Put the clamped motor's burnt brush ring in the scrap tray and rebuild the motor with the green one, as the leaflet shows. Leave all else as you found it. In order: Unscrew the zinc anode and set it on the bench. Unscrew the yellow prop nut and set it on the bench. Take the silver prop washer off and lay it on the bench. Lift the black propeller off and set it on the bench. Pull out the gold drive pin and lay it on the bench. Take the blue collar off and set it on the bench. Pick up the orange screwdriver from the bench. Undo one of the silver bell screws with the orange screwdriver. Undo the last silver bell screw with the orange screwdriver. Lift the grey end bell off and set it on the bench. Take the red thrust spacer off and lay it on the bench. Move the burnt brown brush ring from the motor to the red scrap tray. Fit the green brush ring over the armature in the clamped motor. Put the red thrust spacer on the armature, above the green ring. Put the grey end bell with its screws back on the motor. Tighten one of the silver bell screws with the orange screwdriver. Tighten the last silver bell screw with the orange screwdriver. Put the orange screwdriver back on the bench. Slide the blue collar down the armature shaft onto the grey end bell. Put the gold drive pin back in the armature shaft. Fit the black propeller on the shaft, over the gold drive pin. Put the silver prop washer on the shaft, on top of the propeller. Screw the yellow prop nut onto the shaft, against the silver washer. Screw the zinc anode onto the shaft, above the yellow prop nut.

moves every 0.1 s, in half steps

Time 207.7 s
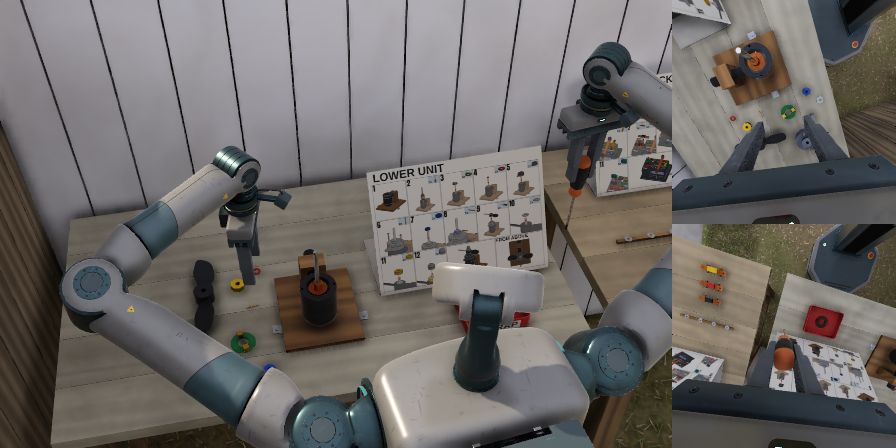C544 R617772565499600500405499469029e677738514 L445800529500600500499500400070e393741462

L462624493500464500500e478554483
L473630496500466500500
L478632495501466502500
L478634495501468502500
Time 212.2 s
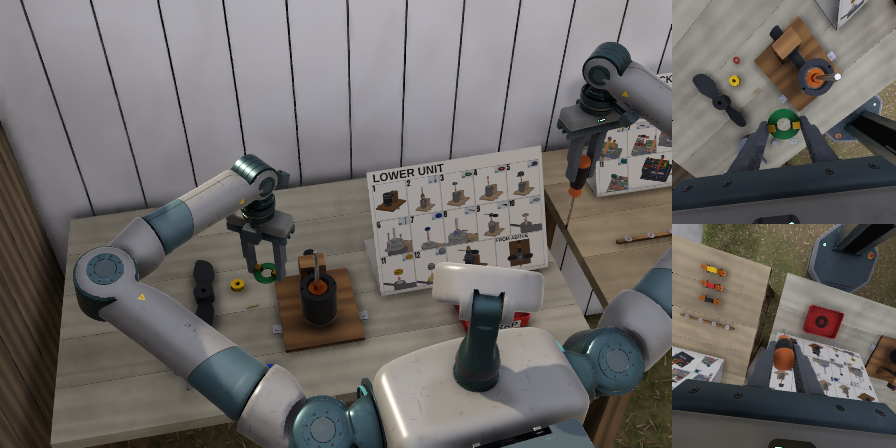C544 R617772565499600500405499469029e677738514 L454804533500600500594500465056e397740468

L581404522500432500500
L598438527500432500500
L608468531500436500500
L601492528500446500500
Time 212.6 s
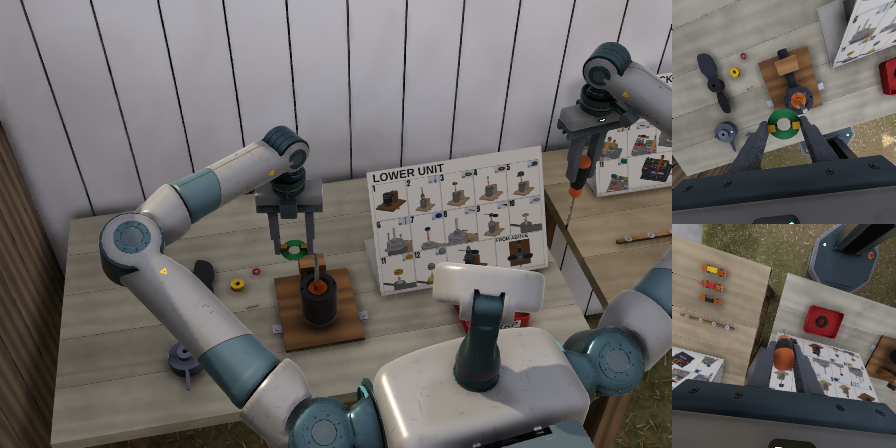C544 R617772565499600500405499469029e677738514 L471794538499600500600501503056e408729477

L581502522502460499500e558478550
L548502512502476499500
hold
L505500497
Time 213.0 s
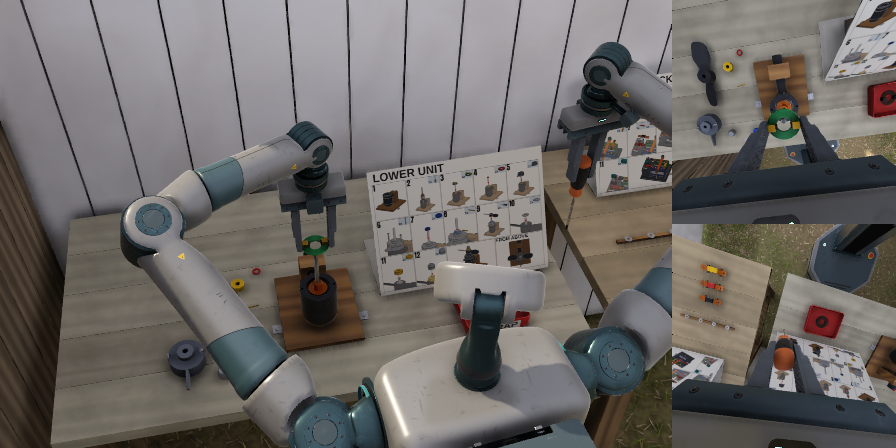C544 R617772565499600500405499469029e677738514 L479794541499600500598501517056e416726483

hold
hold
hold
L499508498
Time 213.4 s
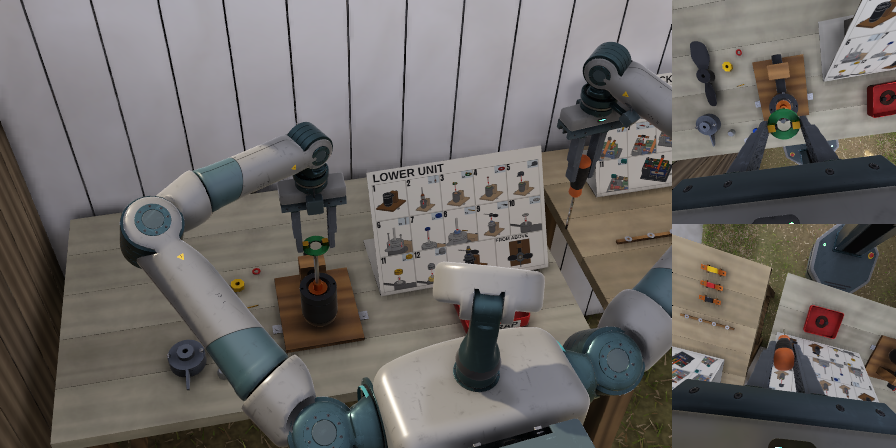C544 R617772565499600500405499469029e677738514 L479795541500600500598500518056e416726484

L496518498
L496528498
L496528498
L498518497
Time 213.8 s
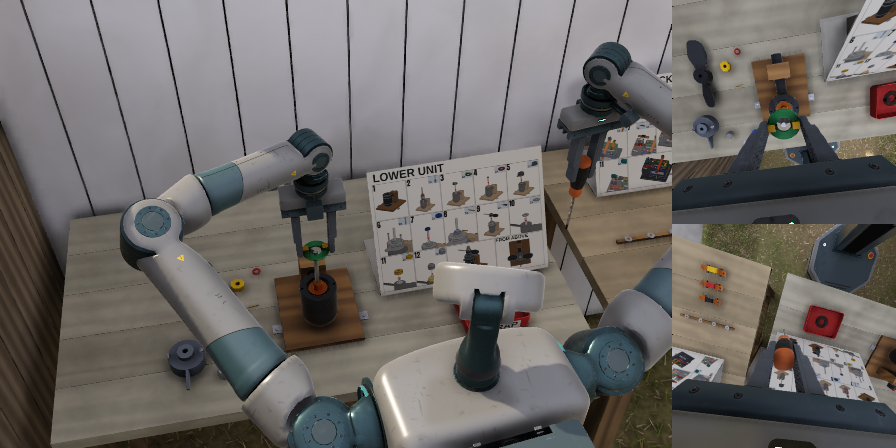C544 R617772565499600500405499469029e677738514 L479799541500600500598500517056e415728484

hold
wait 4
L498500497
L496500498
hold
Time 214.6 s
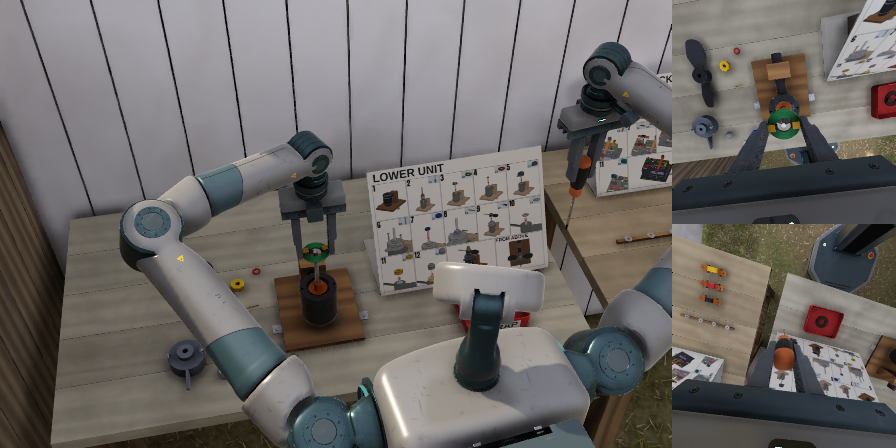C544 R617772565499600500405499469029e677738514 L479800541500600500598500517056e415729484

hold
hold
L498520497
L498544497
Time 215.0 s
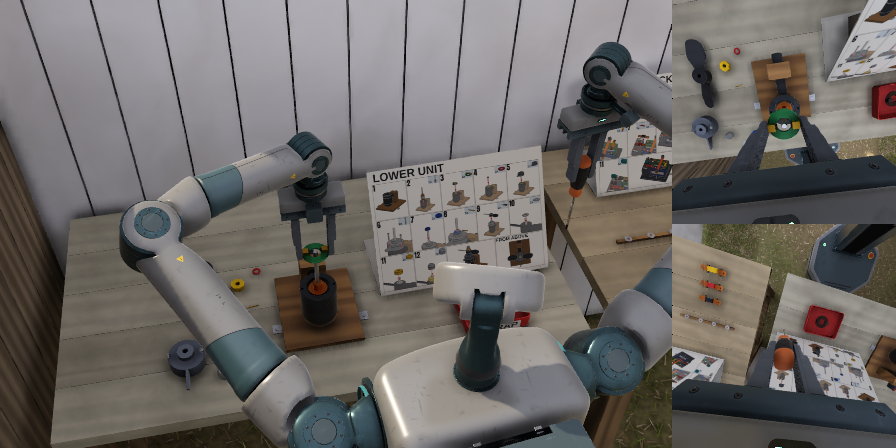C544 R617772565499600500405499469029e677738514 L479801541500600500598500517056e415729484

L498570497
L499582498
L499586498
L501582497e498540515
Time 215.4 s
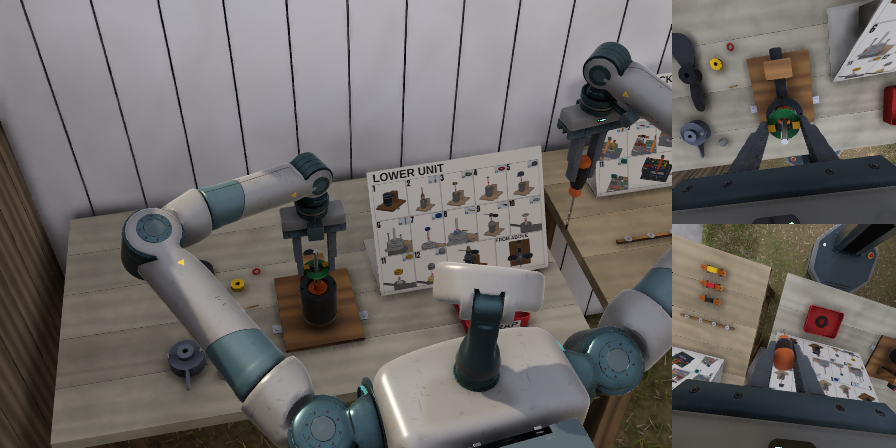C544 R617772565499600500405499469029e677738514 L479813541500600500598500517056e414736487

L500568496
L500552496
L500540496
L499532498
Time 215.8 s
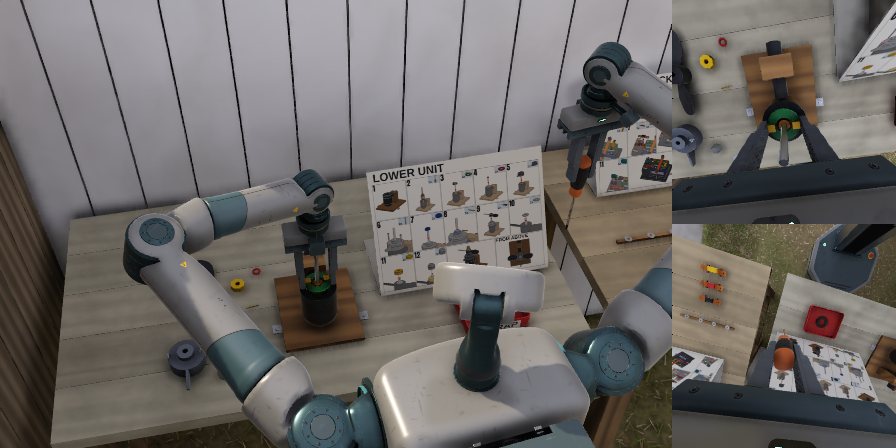C544 R617772565499600500405499469029e677738514 L479824541500600500598500517056e413741488

L499520498
L499510498
hold
hold
L498500497500500500514
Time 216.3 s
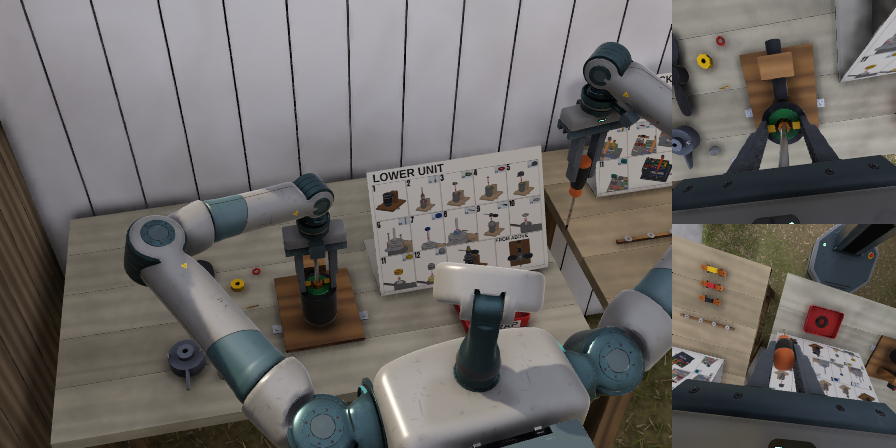C544 R617772565499600500405499469029e677738514 L479826541500600500598500517056e413742489

hold
hold
hold
L499486498
L499466498
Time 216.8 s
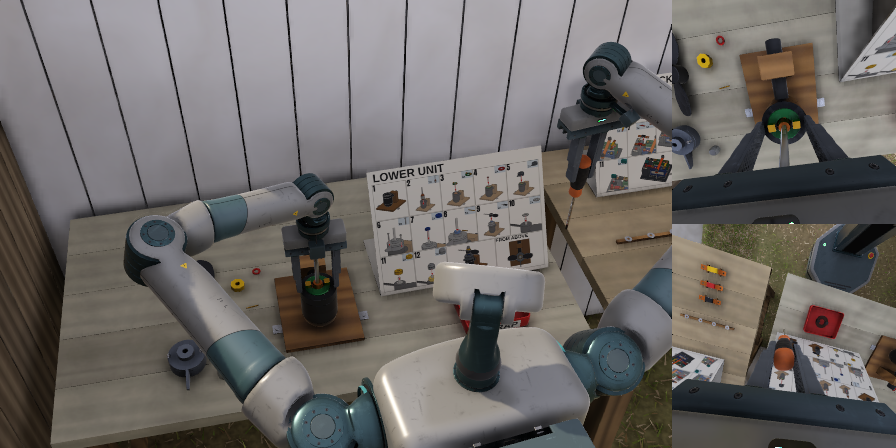C544 R617772565499600500405499469029e677738514 L479826541500600500598500517070e413742489

L499440498
L500422496
L498412497
L498408497
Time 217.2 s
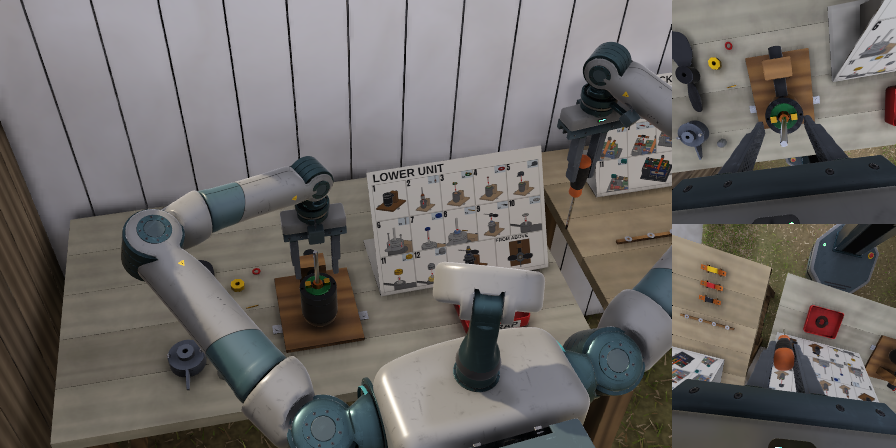C544 R617772565499600500405499469029e677738514 L479813541500600500598500517070e413737487

L499410498e509454487
L498410497e511454488
L495412503500502500495e511458488
L487416509500506500500e509470492
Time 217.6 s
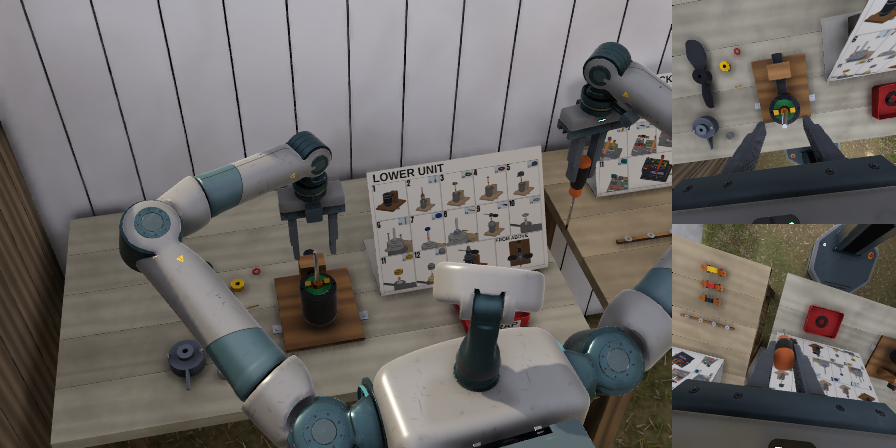C544 R617772565499600500405499469029e677738514 L478798541500600500599500517065e415729484

L468436528500514500479e506486498
L442464554500526500500e502508506
L423500576500538500489e499530517
L415532583500546500500e499548524
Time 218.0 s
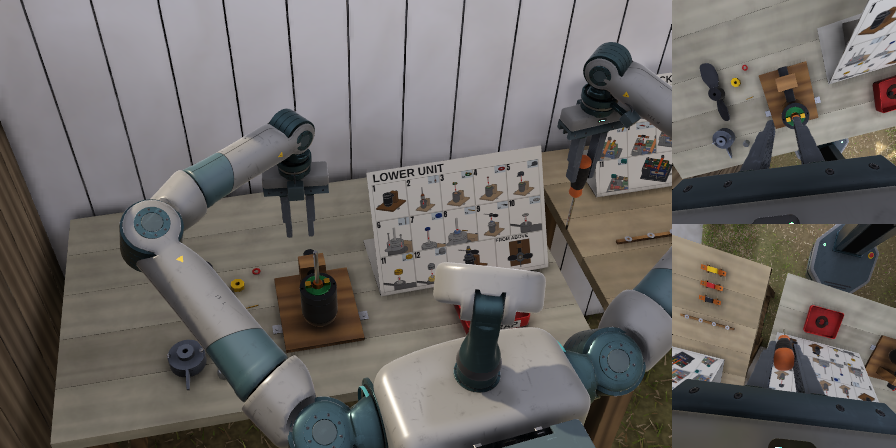C544 R617772565499600500405499469029e677738514 L469793550500600500600500501034e415729484

L421560577500548500500e498556527
L431586566501548502500
L440602558501546502500
L445610552503546501500
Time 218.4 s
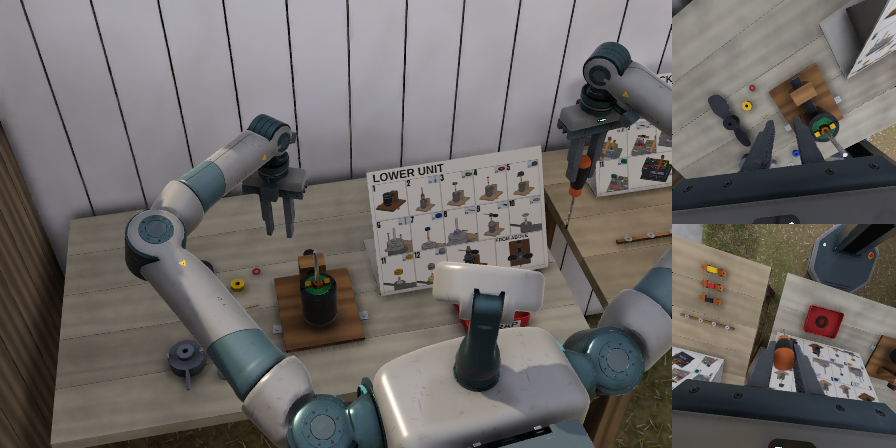C544 R617772565499600500405499469029e677738514 L458807562500600499597500474034e414738488

L447614551503546501500
L449614550503546501500
L449614550503546501500
L450614548503544501500
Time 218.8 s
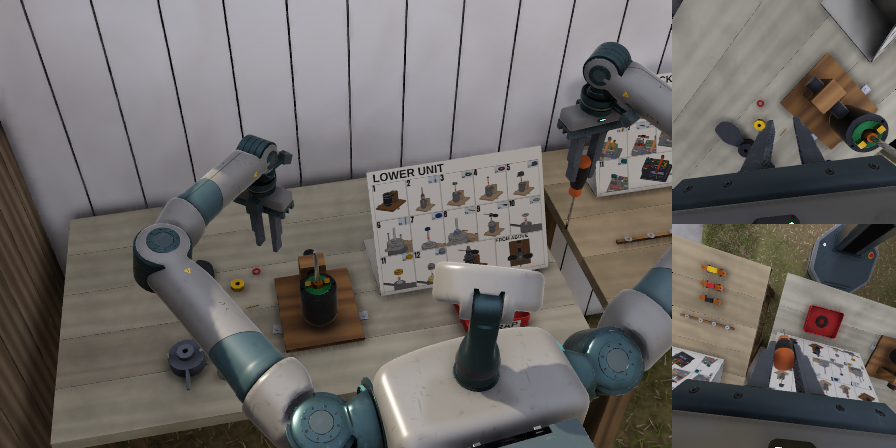C544 R617772565499600500405499469029e677738514 L449826571500600499586499450034e414751492

L449614547503544501500
L449614547503544501500
L453606545503542501500
L459592540501536502500
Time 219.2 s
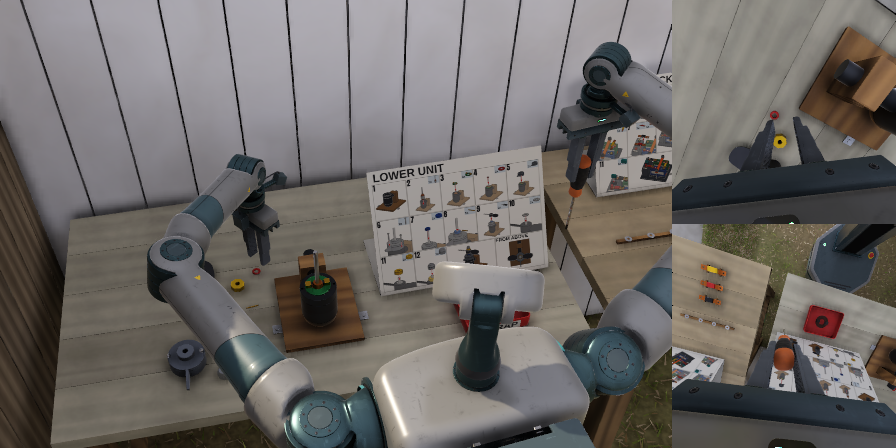C544 R617772565499600500405499469029e677738514 L442842578501600499573499432034e417763497

L471566528501526502500
L484536515501516502500
hold
L497500499503502501500
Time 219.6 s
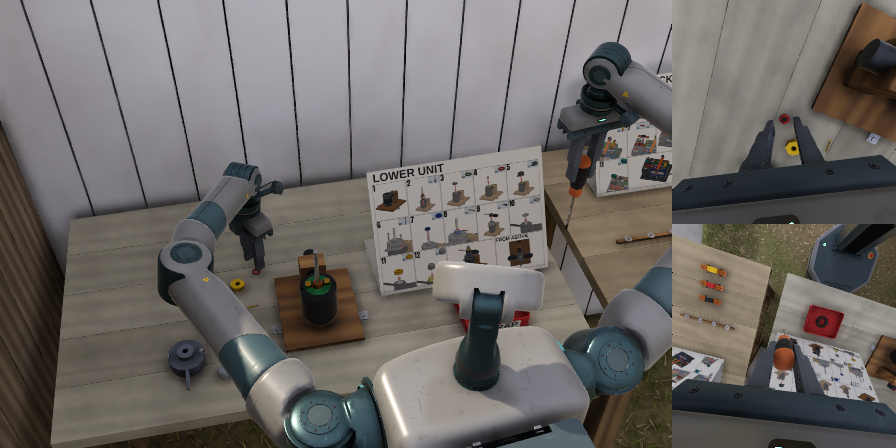C544 R617772565499600500405499469029e677738514 L438851582500600499564500424034e420769499

hold
hold
L499516498
L498532497
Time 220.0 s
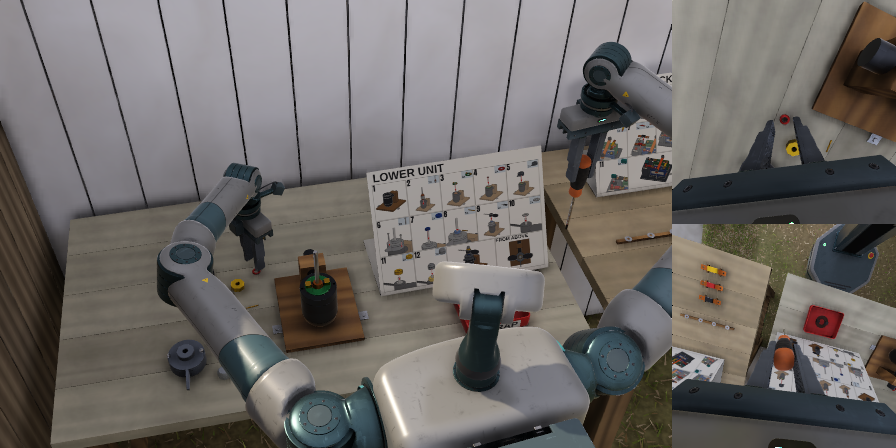C544 R617772565499600500405499469029e677738514 L438851582500600500564500424034e420769499

L500544496
L500540496
L500526496
hold
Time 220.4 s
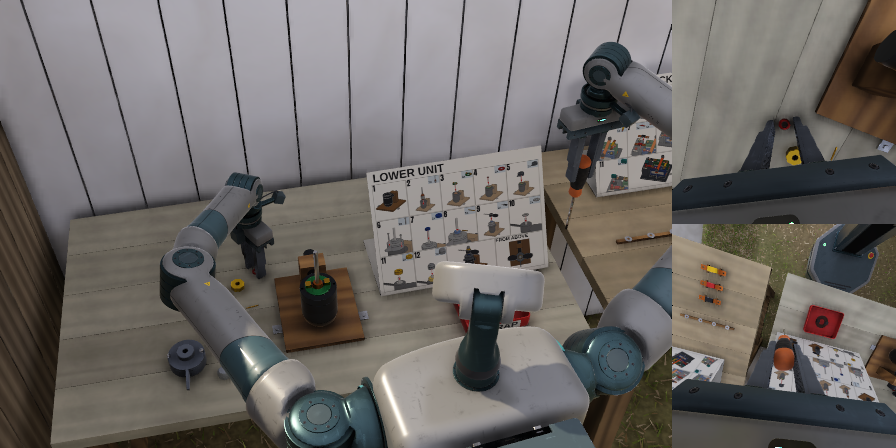C544 R617772565499600500405499469029e677738514 L438859582500600500564500424034e421773500

hold
L499500498500500500466
hold
hold
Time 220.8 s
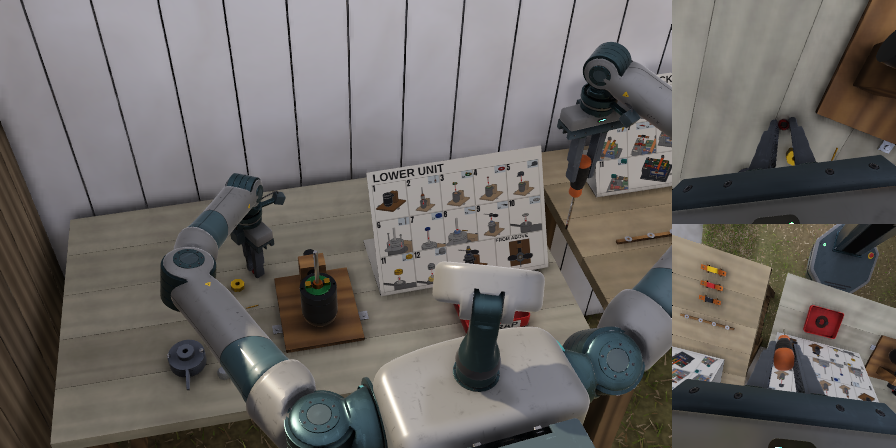C544 R617772565499600500405499469029e677738514 L438859582500600500564500424020e421773500

hold
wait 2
L500476496
L501452494502502499500
Re496500505 L511418484502512499500e487450491
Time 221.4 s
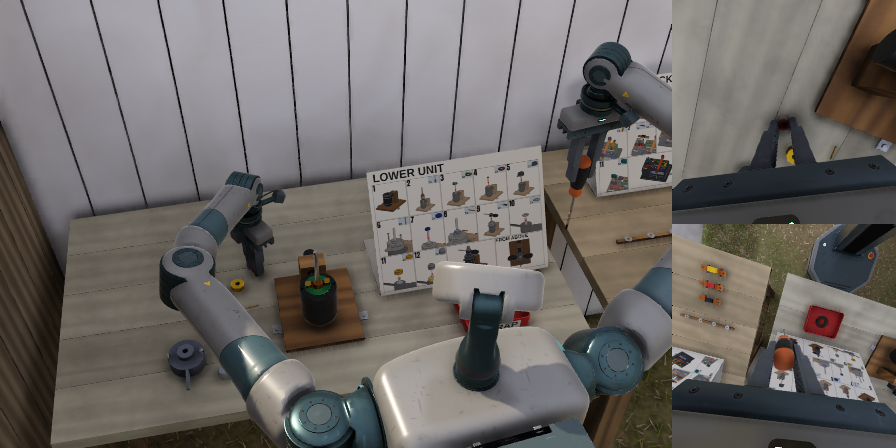C544 R617772565499600500405499469029e677738514 L438856582500600500564500423020e420772499

L524396470500522500500
L536382456500534500500
L545378448497542499500
L549380443499548498500
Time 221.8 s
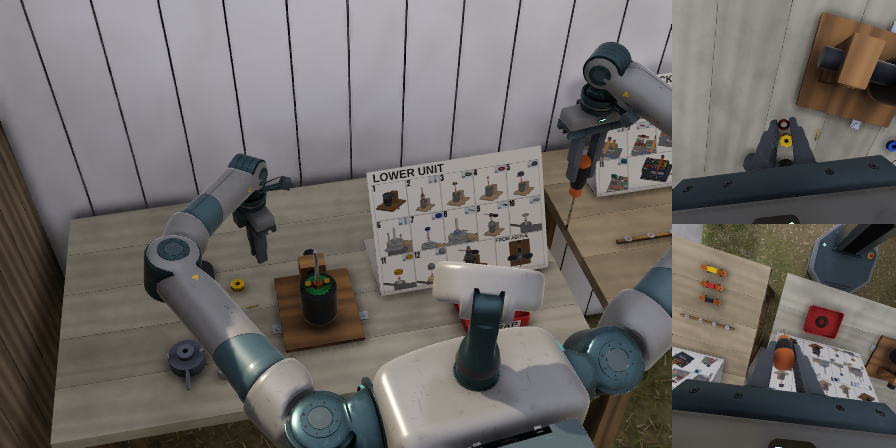C544 R617772565499600500405499469029e677738514 L444838576500600501551501414020e416760495

L550380442497550499500
L550380442497550499500
L550378442497550499500
L550380442497550499500
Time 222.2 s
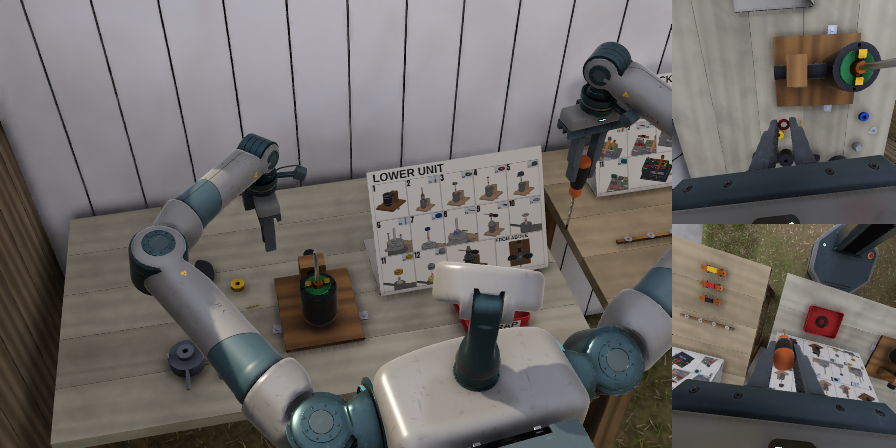C544 R617772565499600500405499469029e677738514 L452819567500600501525501403020e413750491

L550380442499550498500e503434482
L554384437499550498500e503440482
L558392432500552500500e507442486
L570424420498552501500
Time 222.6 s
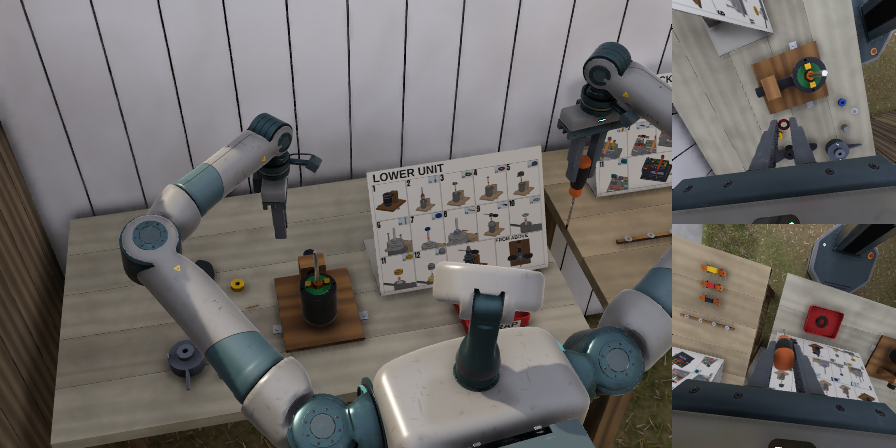C544 R617772565499600500405499469029e677738514 L461799557500600501496501400020e412739487

L575456414498550501500
L571486419497542499500
L558498435499532498500
L535502458499520498500
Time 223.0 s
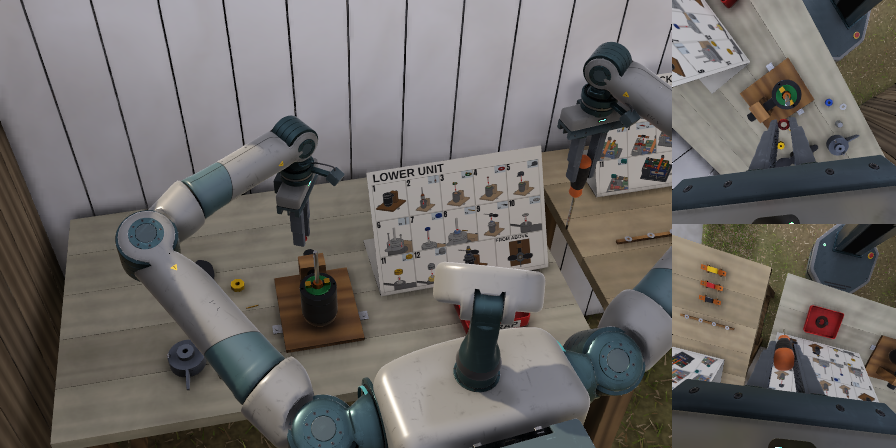C544 R617772565499600500405499469029e677738514 L472794546499600501472501404020e412736485

L518502479
L506500491499504498500
hold
hold
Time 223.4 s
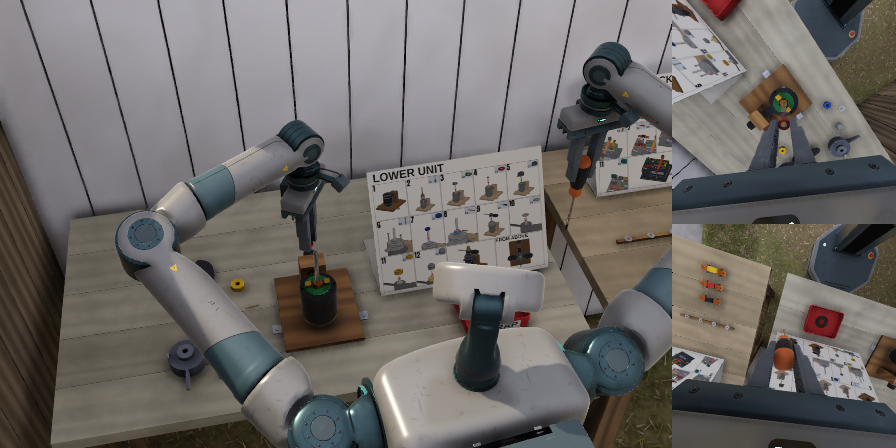C544 R617772565499600500405499469028e677738514 L475795542500600500466500406020e412736485

hold
L507504493
L517510489
L519516488
L515520490
